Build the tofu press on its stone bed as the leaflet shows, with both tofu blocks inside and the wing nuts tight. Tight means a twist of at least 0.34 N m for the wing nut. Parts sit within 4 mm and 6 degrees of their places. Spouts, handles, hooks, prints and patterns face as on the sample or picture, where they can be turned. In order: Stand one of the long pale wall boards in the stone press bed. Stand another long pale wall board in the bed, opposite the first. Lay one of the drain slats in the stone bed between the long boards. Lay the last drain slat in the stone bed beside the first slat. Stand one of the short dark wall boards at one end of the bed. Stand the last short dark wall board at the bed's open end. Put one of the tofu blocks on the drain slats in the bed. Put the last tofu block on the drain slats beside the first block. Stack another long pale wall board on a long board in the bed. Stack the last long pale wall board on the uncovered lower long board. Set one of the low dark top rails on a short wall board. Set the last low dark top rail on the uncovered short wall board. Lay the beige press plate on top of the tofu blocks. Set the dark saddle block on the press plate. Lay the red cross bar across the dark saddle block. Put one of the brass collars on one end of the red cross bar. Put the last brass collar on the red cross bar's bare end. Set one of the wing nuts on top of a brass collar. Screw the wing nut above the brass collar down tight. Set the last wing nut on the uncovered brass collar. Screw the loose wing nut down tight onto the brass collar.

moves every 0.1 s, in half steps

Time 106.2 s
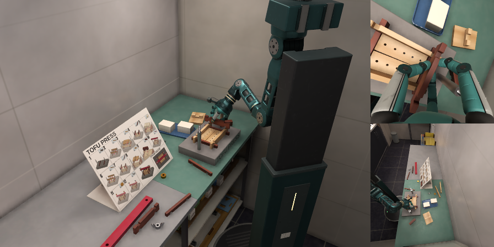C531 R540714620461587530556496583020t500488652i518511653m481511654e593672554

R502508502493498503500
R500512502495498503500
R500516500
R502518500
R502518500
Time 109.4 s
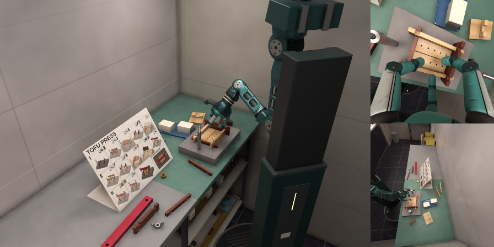C531 R537707596471592527566499575043t500472652i527516652m473516653e600672540

R499500496498502500500
hold
hold
hold
B493500500
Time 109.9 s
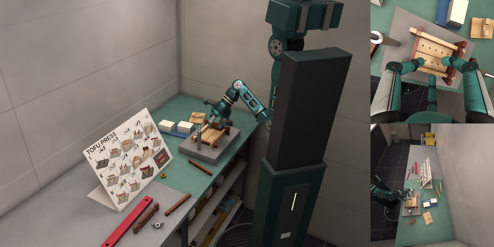C531 R537707595471592527567499574043t500472652i527516652m473516653e600672540

B481500500
B466500500
B454500500
B445500501
B440500501
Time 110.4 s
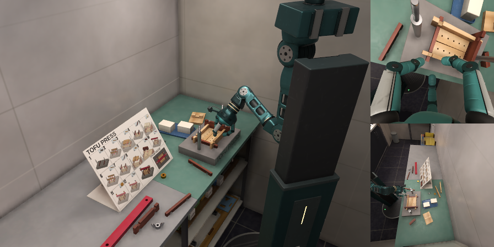C531 R542707573471592527567499575043t500472652i527516652m473516653e604672521

B438500501
B438500501
B443500501
B451500501
B461500500
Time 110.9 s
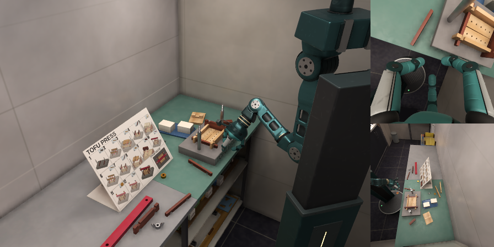C531 R549707544471592527566499575043t500472652i527516652m473516653e611672491

B474500500
B488500500
B498500504
B501500513
B501500525
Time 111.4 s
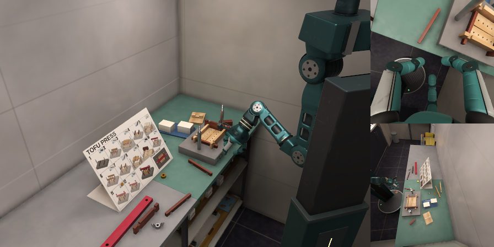C531 R548707539471592526565499576043t500472652i527516652m473516653e612672484

R499500496 B500500537
B499500546
B499500555
B500500563
R499500504 B500500570
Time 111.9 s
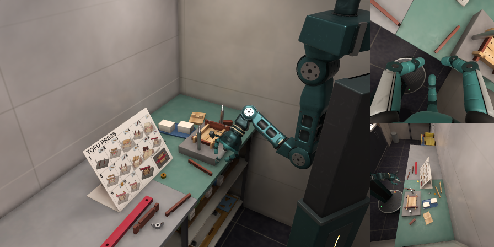C531 R536707524466592520549499587043t500472652i527516652m473516653e610672484

B500500575
R498500499 B500500578
B500500580
B500500581
B500500580
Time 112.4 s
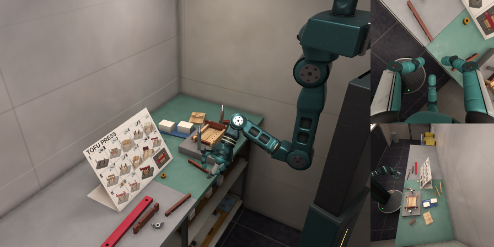C531 R523707499462592509521499598043t500472652i527516652m473516653e606672482

B500500578
B500500573
B500500566
B500500559
B500500551
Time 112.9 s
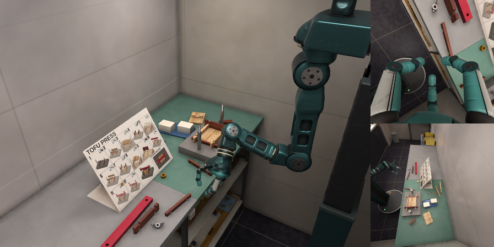C531 R519707475461592500497499600043t500472652i527516652m473516653e603672480

B500500541
R500500503 B500500530
B500500519
B501500509
R501500502 B507500502
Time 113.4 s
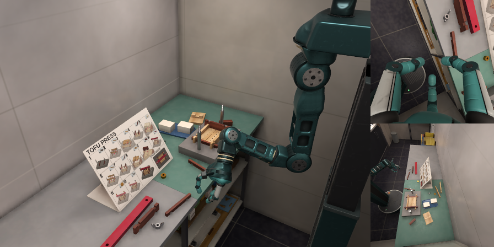C531 R519707468461592496488499599043t500472652i527516652m473516653e602672479

B520500499
B535500499
B548500500
B556500500
B558500500
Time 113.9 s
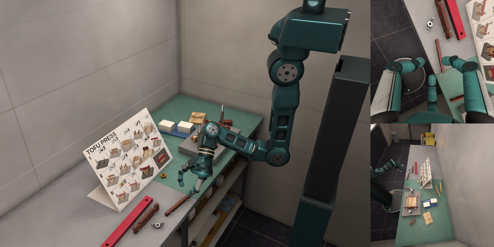C531 R499707479461592496488499599043t500472652i527516652m473516653e585672488

B556500500
B548500500
R507496496 B537500500
B522500500
hold
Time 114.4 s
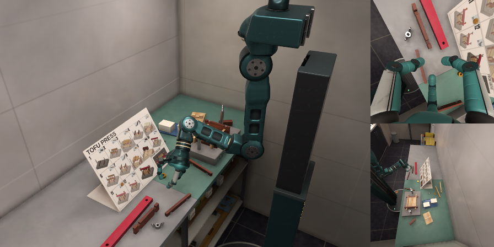C531 R481707489461592496488499599043t500472652i527516652m473516653e565672499

hold
hold
hold
hold
hold
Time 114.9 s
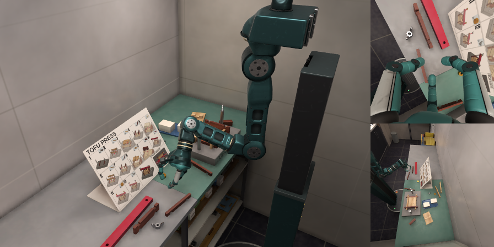C531 R482707488461592496488499599043t500472652i527516652m473516653e565672499

R488506496499502494500
R479512485499506487500
R460522468499510479500
R440532455500512472500
R425538445500512469500
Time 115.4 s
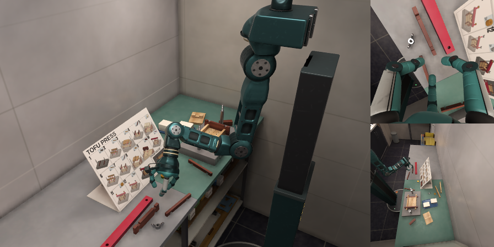C531 R472713481477597498496501600043t500472652i527516652m473516653e552672500

R421542443502512468500
R430542446500514469500
R445538456500514472500
R470534474500510484500
R489530490499504494500
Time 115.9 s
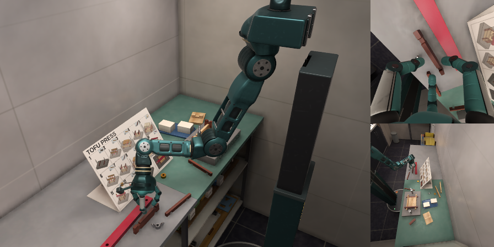C531 R459723470500600500507500600043t500472652i527516652m473516653e526666495

R499520498
hold
hold
hold
R503516498500498500500t500496500
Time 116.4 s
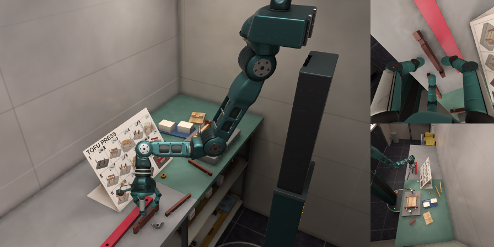C531 R458725470500600500506500600043t500472652i527516652m473516653e525665495

R504534495
R504544495
R500542500
R495534503
R491522505
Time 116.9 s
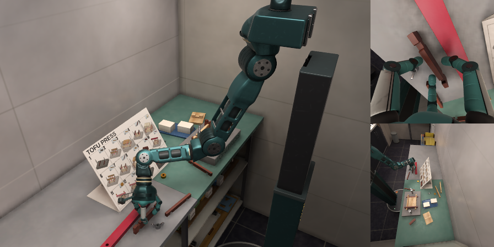C531 R459735469501600500506500600046t500468652i527516652m473516653e524665495

R493510504501500502500
hold
hold
hold
Ri491495502
hold
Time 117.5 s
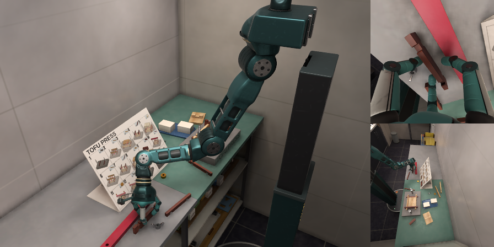C531 R458736470500600500506500600045t500468652i525515653m473516653e523664495

Ri490494501
Ri487493498
Ri487492497
hold
hold
